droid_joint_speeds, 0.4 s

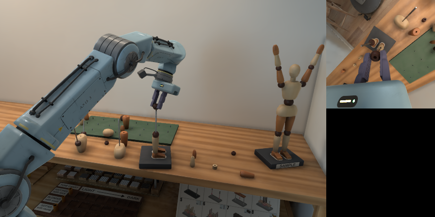R joints 27 52 16 53 -51 129 -29, 609 -183 216, -39 23 -89, 51 86 0, 22. Torso joints 468. Camera -297 -430 541, 91 22 -34, 24 -97 2

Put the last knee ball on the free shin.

[0.02, 0.05, 0.02, 0.15, 0.16, -0.32, 0.20, 0.77, 0.000]
